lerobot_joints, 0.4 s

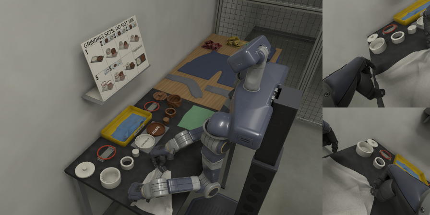R joints -48 31 -25 83 -20 -86 63, 365 217 68, 3 15 -99, 99 15 6, 0, tips 15 30 124, 18 45 124, 7 44 67, -10 42 60, -21 41 54. L joints 65 5 -6 112 35 -96 -40, 341 406 60, 4 -14 -99, -99 -10 -2, 44, tips 14 -6 124, 15 -88 126, 6 -43 74, -10 -41 64, -21 -39 59. Torso joints 604. Base. Camera -92 982 1170, 38 -68 -63, -87 -49 1
{"right_j1.pos": -48.2, "right_j2.pos": 31.3, "right_j3.pos": -25.0, "right_j4.pos": 82.9, "right_j5.pos": -19.6, "right_j6.pos": -86.1, "right_j7.pos": 63.3, "right_grip.pos": 0, "right_thumb_x.pos": 15.2, "right_thumb_y.pos": 30.5, "right_thumb_z.pos": 124.2, "right_index_x.pos": 17.6, "right_index_y.pos": 45.5, "right_index_z.pos": 123.7, "right_middle_x.pos": 6.6, "right_middle_y.pos": 43.9, "right_middle_z.pos": 67.3, "right_ring_x.pos": -9.8, "right_ring_y.pos": 41.8, "right_ring_z.pos": 60.1, "right_little_x.pos": -21.1, "right_little_y.pos": 40.7, "right_little_z.pos": 54.2, "left_j1.pos": 65.0, "left_j2.pos": 5.4, "left_j3.pos": -6.5, "left_j4.pos": 112.3, "left_j5.pos": 35.0, "left_j6.pos": -95.8, "left_j7.pos": -39.6, "left_grip.pos": 46, "left_thumb_x.pos": 14.3, "left_thumb_y.pos": -6.4, "left_thumb_z.pos": 124.2, "left_index_x.pos": 14.8, "left_index_y.pos": -87.6, "left_index_z.pos": 125.9, "left_middle_x.pos": 6.3, "left_middle_y.pos": -43.4, "left_middle_z.pos": 74.2, "left_ring_x.pos": -10.2, "left_ring_y.pos": -41.1, "left_ring_z.pos": 64.3, "left_little_x.pos": -21.4, "left_little_y.pos": -39.2, "left_little_z.pos": 59.4, "t1.pos": 604.0, "forward.pos": 0.0, "left.pos": 0.0, "turn_left.pos": 0.0}

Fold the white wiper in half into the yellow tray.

{"right_j1.pos": -48.2, "right_j2.pos": 31.3, "right_j3.pos": -25.0, "right_j4.pos": 82.9, "right_j5.pos": -19.6, "right_j6.pos": -86.2, "right_j7.pos": 63.3, "right_grip.pos": 0, "right_thumb_x.pos": 15.7, "right_thumb_y.pos": 35.0, "right_thumb_z.pos": 123.3, "right_index_x.pos": 18.0, "right_index_y.pos": 42.3, "right_index_z.pos": 122.6, "right_middle_x.pos": 6.6, "right_middle_y.pos": 44.1, "right_middle_z.pos": 67.2, "right_ring_x.pos": -9.9, "right_ring_y.pos": 41.8, "right_ring_z.pos": 60.3, "right_little_x.pos": -20.8, "right_little_y.pos": 40.7, "right_little_z.pos": 53.6, "left_j1.pos": 64.5, "left_j2.pos": 5.7, "left_j3.pos": -6.8, "left_j4.pos": 110.4, "left_j5.pos": 34.8, "left_j6.pos": -95.1, "left_j7.pos": -41.2, "left_grip.pos": 45, "left_thumb_x.pos": 14.4, "left_thumb_y.pos": -6.4, "left_thumb_z.pos": 124.2, "left_index_x.pos": 15.1, "left_index_y.pos": -86.4, "left_index_z.pos": 125.6, "left_middle_x.pos": 6.3, "left_middle_y.pos": -43.5, "left_middle_z.pos": 74.0, "left_ring_x.pos": -9.9, "left_ring_y.pos": -40.1, "left_ring_z.pos": 65.8, "left_little_x.pos": -21.1, "left_little_y.pos": -39.2, "left_little_z.pos": 59.5, "t1.pos": 604.0, "forward.pos": 0.2, "left.pos": 0.0, "turn_left.pos": 0.0}
